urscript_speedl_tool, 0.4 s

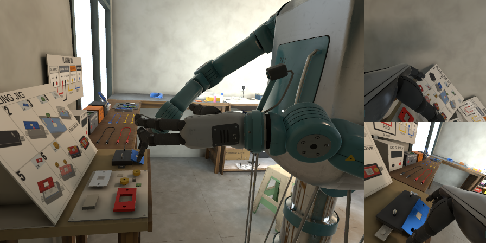R -140 321 757, -41 91 -4, -15 -2 99, 70, tips 15 -12 123, 15 102 125, 6 43 74. L -17 90 388, -62 1 78, 77 -21 61, 96, tips 15 12 123, 21 -106 124, 4 -106 125. Camera 347, 1 25 97, 100 -6 0

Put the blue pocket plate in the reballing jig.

speedl(in_tool([0.001, 0.002, 0.034, -0.02, 0.01, 0.00]), a=5) # right
rq_move(70) # right
set_thumb([0.000, 0.000, 0.000]) # right
set_index([0.000, 0.000, 0.000]) # right
set_middle([0.000, 0.000, 0.000]) # right
speedl(in_tool([0.000, 0.000, 0.000, 0.00, 0.00, 0.00]), a=5) # left
rq_move(0) # left
set_thumb([0.000, 0.000, 0.000]) # left
set_index([0.000, 0.000, 0.000]) # left
set_middle([0.000, 0.000, 0.000]) # left
